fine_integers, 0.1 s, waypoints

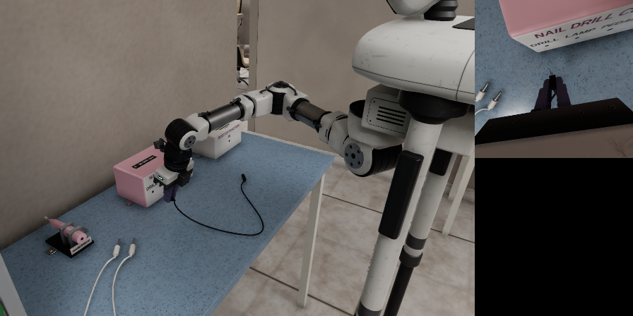R 694 266 58, 28 5 -96, 17 -99 0, 11. Base. Camera -17 759 648, 59 -65 -48, -74 -67 0
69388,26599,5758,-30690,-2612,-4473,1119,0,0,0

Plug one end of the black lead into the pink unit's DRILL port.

70316,26706,5355,-30650,-2516,-4555,6,-41,14,3
